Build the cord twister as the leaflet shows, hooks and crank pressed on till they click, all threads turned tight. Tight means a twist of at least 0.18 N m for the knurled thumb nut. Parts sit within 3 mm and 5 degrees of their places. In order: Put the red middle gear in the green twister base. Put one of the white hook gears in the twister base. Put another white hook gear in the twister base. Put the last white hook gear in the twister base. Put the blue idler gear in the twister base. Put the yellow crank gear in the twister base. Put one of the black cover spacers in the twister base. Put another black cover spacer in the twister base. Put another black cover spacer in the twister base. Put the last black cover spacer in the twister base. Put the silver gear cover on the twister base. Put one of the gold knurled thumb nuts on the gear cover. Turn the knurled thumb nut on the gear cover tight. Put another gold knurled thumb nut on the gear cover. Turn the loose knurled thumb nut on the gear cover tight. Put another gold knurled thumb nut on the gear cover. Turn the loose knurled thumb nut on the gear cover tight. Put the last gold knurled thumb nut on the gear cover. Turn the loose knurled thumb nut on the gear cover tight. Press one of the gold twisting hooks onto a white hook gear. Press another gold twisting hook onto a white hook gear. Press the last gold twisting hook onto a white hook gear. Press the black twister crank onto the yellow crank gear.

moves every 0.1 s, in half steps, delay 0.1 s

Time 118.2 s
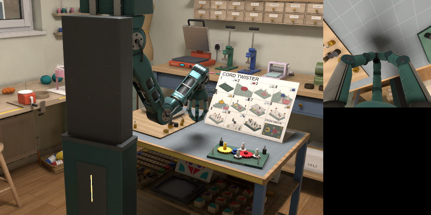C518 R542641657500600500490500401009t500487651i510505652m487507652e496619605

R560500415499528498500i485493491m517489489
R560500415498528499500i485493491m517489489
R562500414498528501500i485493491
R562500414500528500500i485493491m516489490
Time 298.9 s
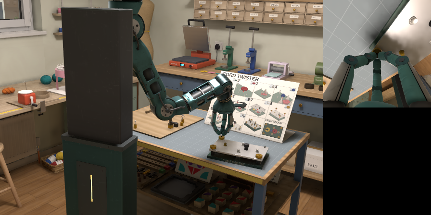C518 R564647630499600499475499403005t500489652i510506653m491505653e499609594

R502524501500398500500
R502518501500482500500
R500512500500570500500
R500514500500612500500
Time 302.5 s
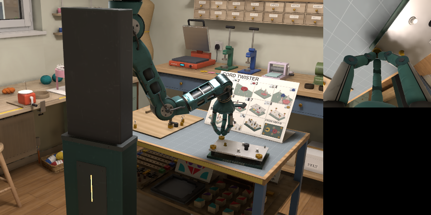C518 R564647630499600499486499401005t500489653i510506653m491505653e502608594

R501524502502398499500
R501518502502482499500
R500512500500570500500
R500512500498612501500
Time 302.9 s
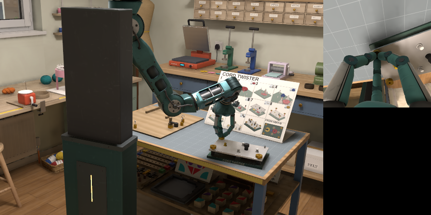C518 R564649630500600500504500400005t500489652i509505652m491505652e504606594

R500512500498620501500
R500510500499620498500
R500506500499604498500
R500494500499522498500
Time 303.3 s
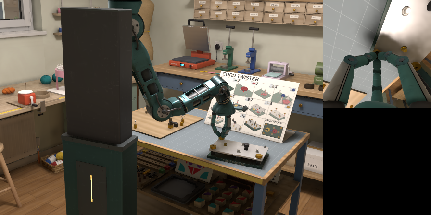C518 R564649630499600500428499431005t500489652i509505652m491505652e494611595

R500484500500434500500
R502484499502392499500
R502494499502384499500
R502512501502382499500
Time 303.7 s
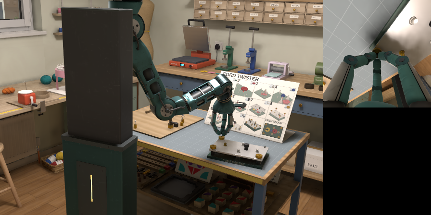C518 R564647630500600499486499401005t500489653i510506653m491505653e501608594

R502524501500390500500
R502516501500432500500
R501510502
R501510502500498500500
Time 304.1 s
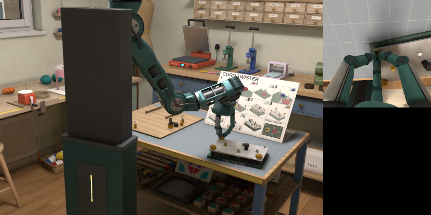C518 R564649630500600500538500408005t500489652i509505652m491505652e509603596

hold
R501510502500510500500
R500512500500550500500
R500512500498594501500
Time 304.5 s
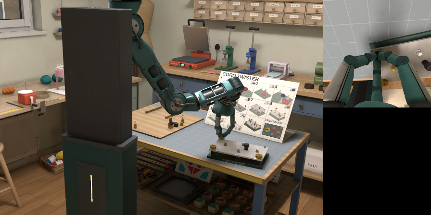C518 R564649630500600500524500403005t500489652i509505652m491505652e507605595

R500512500498616501500
R500512500499622498500
R500510500499622498500
R500506500499604498500
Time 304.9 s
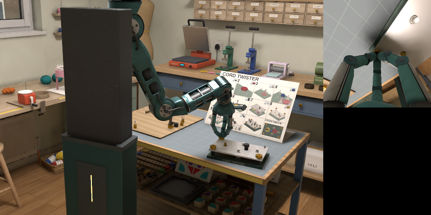C518 R564649631499600499441499419005t500489652i509505652m491505652e495610594

R500494500499522498500
R500484500500434500500
R504484499502392499500
R504494499502384499500
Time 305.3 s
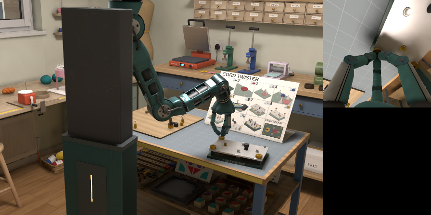C518 R564647630499600499465499406005t500489653i510506653m491505653e499609594

R502512499502382499500
R501524502502398499500
R501518502500482500500
R501512502500570500500
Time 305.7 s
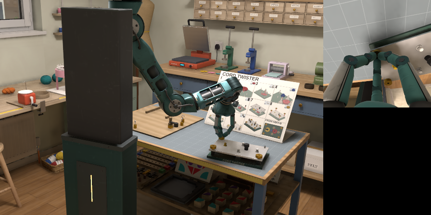C518 R564649630500600500522500402005t500489652i509505652m491505652e506605595

R500512500500610500500
R500512500500620500500
R500510500498622501500
R501506502499604498500
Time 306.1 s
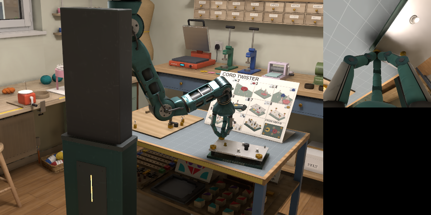C518 R564649630499600500441499419005t500489652i509505652m491505652e496610594

R501494502499522498500
R500484500499434498500
R504484499501392498500
R502494499502384499500
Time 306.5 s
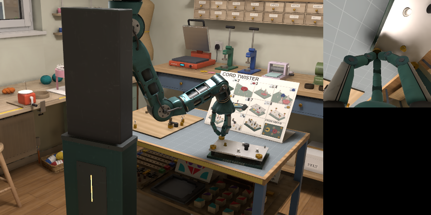C518 R564647630500600499465499406005t500489652i510506653m491505653e498609594

R502512499500382500500
R502524501500398500500
R501518502500482500500
R501512502500570500500
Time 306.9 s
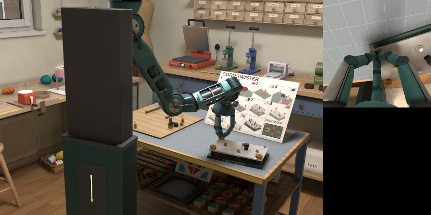C518 R564649630500600500522499402005t500489652i509505652m490506652e506605595

R500514500500612500500
R500512500500620500500
R498510501500620500500
R501506502499604498500
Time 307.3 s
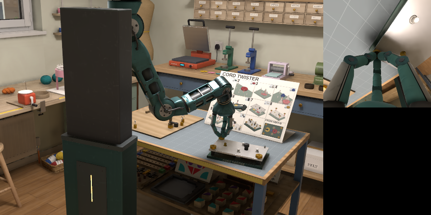C518 R564649630499600500441499419005t500489652i509505652m491505652e495610594

R501494502499522498500
R500484500500434500500
R502484499502394499500
R502494499502384499500
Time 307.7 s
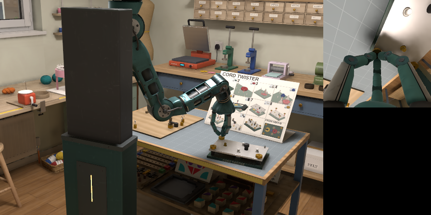C518 R564647630499600499464499407005t500489652i510506653m491505653e499609594

R502512499502382499500
R502524501502398499500
R502518501500482500500
R501512502500570500500
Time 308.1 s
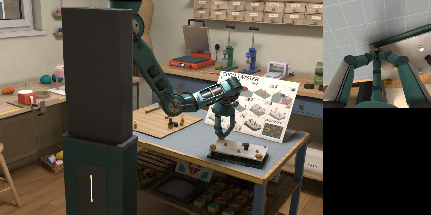C518 R564649630500600500522500402005t500489652i509505652m490506652e506605595

R501512502500612500500
R500512500500620500500
R500510500499620498500
R501506502499604498500
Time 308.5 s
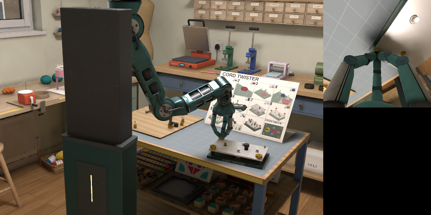C518 R564649630499600500450500413005t500489652i509505652m491505652e498609594

R501494502499522498500
R500484500500434500500
R504484499500392500500
R504494499502384499500
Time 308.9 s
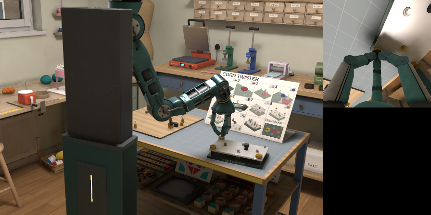C518 R564647630499600499465499406005t500489652i510506653m491505653e499609594

R502512501502382499500
R501524502502398499500
R501518502500482500500
R500512500500570500500
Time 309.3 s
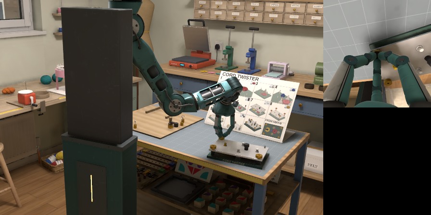C518 R564649630500600500522500402005t500489652i509505652m491505653e506605595

R500514500500612500500
R500512500500620500500
R500510500500620500500
R500506500499604498500
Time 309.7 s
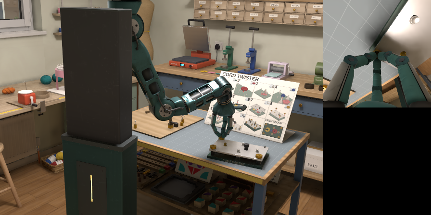C518 R564649630499600500451500413005t500489652i509505652m491505652e498609594

R500494500499522498500
R500484500500434500500
R502484499500394500500
R502494499501384498500
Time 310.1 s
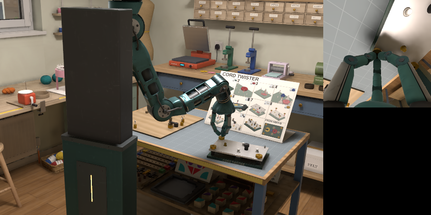C518 R564647630499600499455499411005t500489652i510506653m491505653e496610594

R502512501502382499500
R502524501500398500500
R502518501500482500500
R500512500500570500500
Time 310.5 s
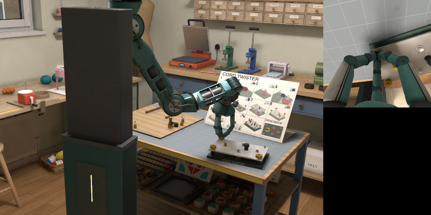C518 R564649630500600500522500402005t500489652i509505652m490506652e506605595

R500512500500612500500
R500512500500620500500
R500510500499620498500
R500506500499604498500
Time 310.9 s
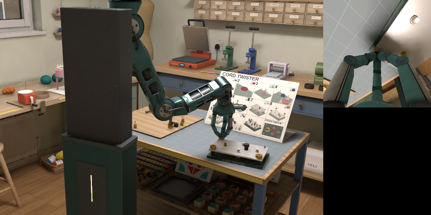C518 R564649630499600500441499419005t500489652i509505652m491505652e495610594

R500494500499522498500
R500484500500434500500
R504484499500394500500
R504494499502384499500
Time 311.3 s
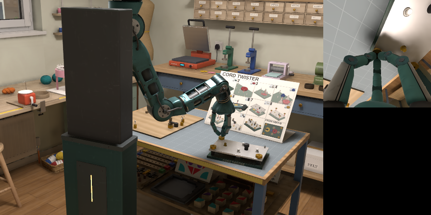C518 R564647630499600499465499406005t500489652i510506653m491505653e499609594

R502512501502382499500
R501524502502390499500
R501516502500432500500
hold
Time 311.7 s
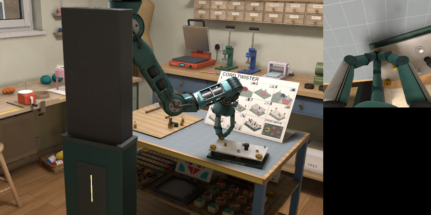C518 R564649630500600500534500406005t500489652i509505653m491505653e507604595

R501510502500498500500
hold
hold
R501512502498550501500
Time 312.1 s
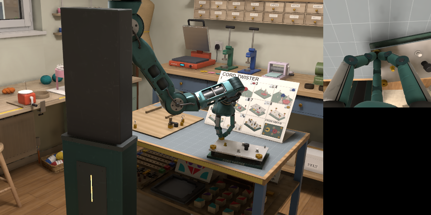C518 R564649630500600500539500408005t500489652i509505652m491505652e509603596

R500512500498600501500
R500512500500620500500
R500512500500622500500
R498510501499620498500
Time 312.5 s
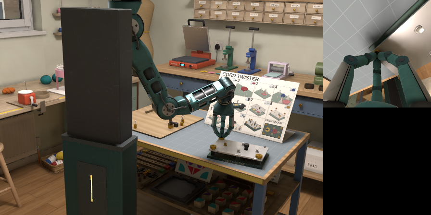C518 R564649630499600500471500404005t500489652i509505652m491505652e501608594

R500506500499604498500
R501494502499522498500
R500484500499434498500
R502484499502392499500
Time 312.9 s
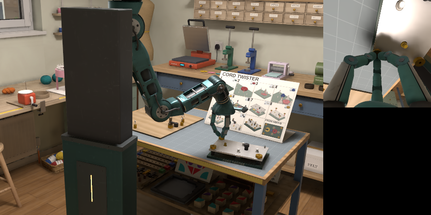C518 R564648631499600499445499416005t500489652i509505653m491505653e496610594

R504494499502384499500
R504510499500382500500
R501524502500398500500
R501520502502482499500
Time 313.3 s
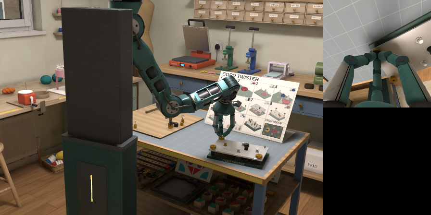C518 R564649630500600500526500404005t500489652i509505652m491505653e507605595

R500512500500570500500
R500512500500612500500
R498512501500620500500
R498510501500620500500
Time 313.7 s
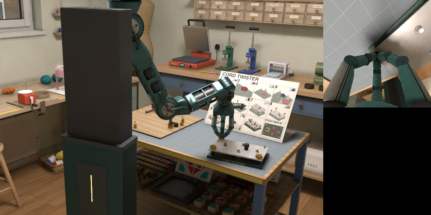C518 R564649630500600500471500404003t500490652i508505652m492505652e501608594

R501506502499604498500
R500494500499522498500t500498501m498501501
R500482500500434500500i502501501
R504482499500394500500
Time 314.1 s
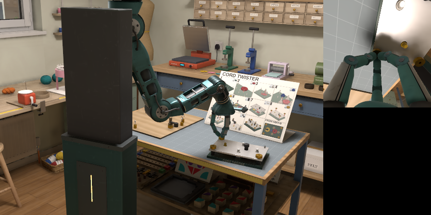C518 R563649631499600499437499422005t500489652i509505653m491505653e494611594

R504496499501384498500
R502512501502382499500t500501500i499500500
R501522502500398500500
R502518501500482500500
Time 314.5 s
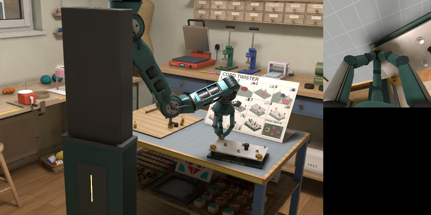C518 R564649631500600500526500404005t500490652i509505653m490506653e507605595

R500512500500570500500
R499512498500612500500t500499500m501500500
R498512501500620500500i501501500
R500510500500622500500t500498501
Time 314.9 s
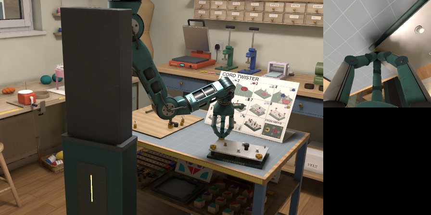C518 R564649630499600500461499408002t500491652i508504652m492505652e498609594

R500506500499606498500i503501501m499501501
R500494500499522498500t500497501
R502482499499434498500m498501501
R504482499499392498500t500499501
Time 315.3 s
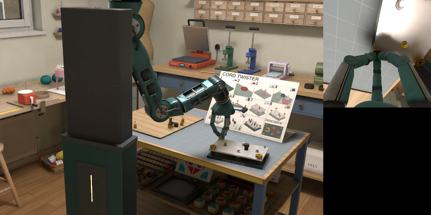C518 R564648631499600499445499416006t500488652i510506652m491505653e496610594

R504496499500382500500t500501500i499500500
R502512501502382499500
R501522502502400499500
R501518502500482500500m501500500
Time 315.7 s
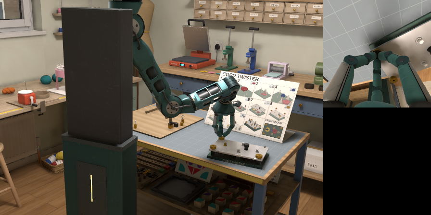C518 R564649630500600500518500402006t500489653i509505653m490506653e504606595

R500512500500570500500
R500512500500612500500
R500512500500620500500
R500510500500620500500t500498501i502501501
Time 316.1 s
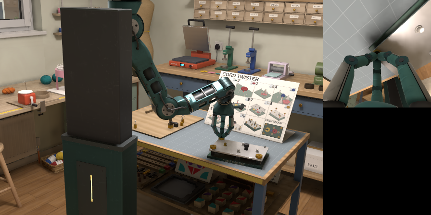C518 R564649630499600500461500408002t500491652i508505652m492505652e498609594

R500508500499612498500m498501501
R502506501499572498500
Rt500497501
R502506499499506498500t500497502m497501502
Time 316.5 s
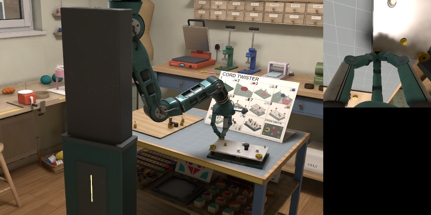C518 R564649631499600500420499440002t500491652i508505652m492505652e493611595

Ri503502502
Rt500493502i506503502m494503502
R502498499t500486502i512507501m488507501
R500488500500496500500t500478501i518511501m481511501
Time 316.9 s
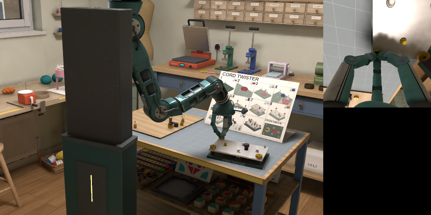C518 R564649630499600500419499441012t500485653i512507653m488507653e493611595

R502488501500462500500i515509500m484509500
R502494499500426500500t500495499i506503500m494504500
R500498500502410499500t500503499i499500499m501500499
R500500500502406499500
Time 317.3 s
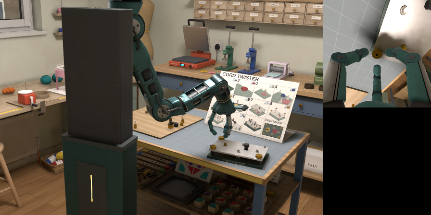C518 R564648631499600499447499415042t500471653i525514653m475515653e495610594

R502500499500406500500i498499500m502499500
R502500501500408500500
R502502501500406500500
R502504499500412500500
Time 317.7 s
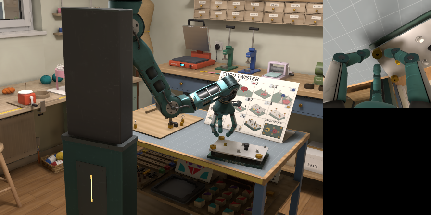C518 R564648631500600499524499403036t500474652i523513653m477513653e507605595

R500512500500446500500
R500520500
R500518500
R500510500
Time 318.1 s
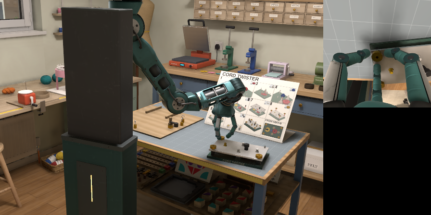C518 R564651631500600500547500412036t500474652i523513653m477513653e510603596

hold
R500502500
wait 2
Rt500502500i497498500m503498500
Rt500505500i495497500m505497500
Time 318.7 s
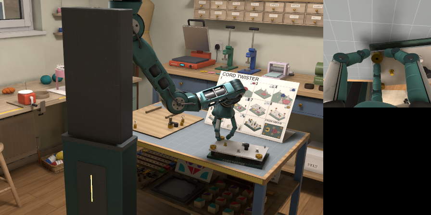C518 R564652631500600499546499411035t500474652i522513653m478513653e510603596

hold
Rt500505500i495497500m505497500
Rt500505500i495497500m505497500
Rt500505500i495497499m503498499
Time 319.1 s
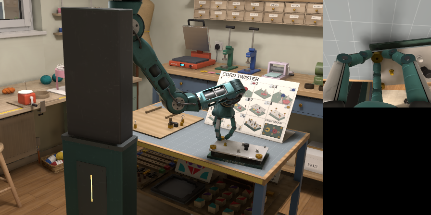C518 R564652631500600499546499411024t500480653i517510653m482510653e510603596

Rt500505498i491495496m509495496
Rt500519489i475485483m525485483
Rt500530480i462478468m538478468
Rt500533477i459477462m541476462
R498498501500504500500i460477463m540477463
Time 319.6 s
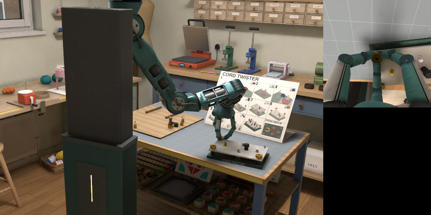C518 R564652630500600499546499411019t500482652i515509652m484509652e510603596

R498498501502530499500m539477464
R498500501502556499500
R498498501500568500500i461477464
R499498502500572500500
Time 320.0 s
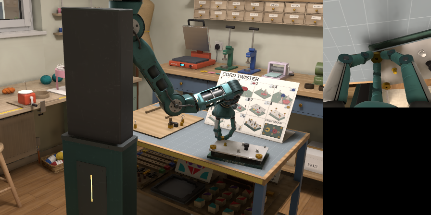C518 R564652630500600500520500402018t500482652i515508652m485509652e504606594

R499498502500572500500
R499498502500572500500
R501498502500572500500
R501498502499572498500
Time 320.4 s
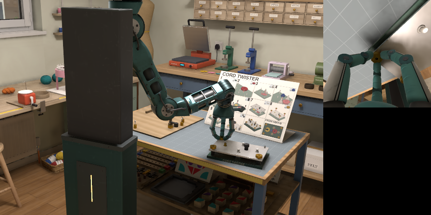C518 R564652630499600500466500406018t500482652i515508652m485509652e497610594

R501498502499574498500
R501498502499568498500
R502498501499544498500
Rt500534477i462477464m538477465
